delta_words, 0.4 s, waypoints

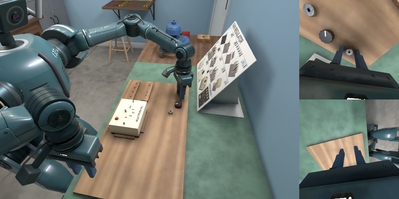R -171 407 215, 0 100 0, -98 0 22, 30. L 131 522 648, 0 100 -1, -19 1 98, 35. Base. Camera 548, -2 65 76, 100 3 0

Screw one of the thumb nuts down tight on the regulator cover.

R right 0 L right 0 close 18 B500500500
